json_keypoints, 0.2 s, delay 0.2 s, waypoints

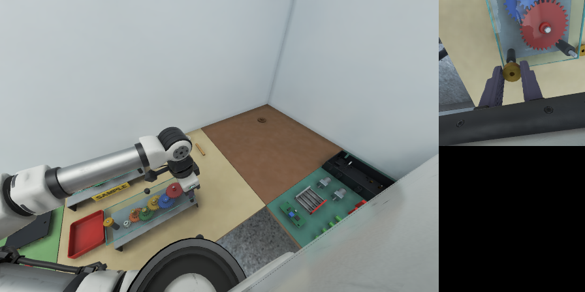R 514 -49 127, 0 0 -100, 99 15 0, 24. Base. Camera 243 -35 593, 64 -31 -71, -43 -90 0
{"arm": {"points": [514.3, -48.2, 246.5, 492.7, -51.8, 126.5, 536.2, -45.4, 126.5]}, "base": [0.0, 0.0, 0.000]}

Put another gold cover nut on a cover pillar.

{"arm": {"points": [513.9, -49.3, 238.4, 503.4, -50.5, 118.4, 523.6, -47.8, 118.3]}, "base": [-0.6, 0.1, 0.000]}
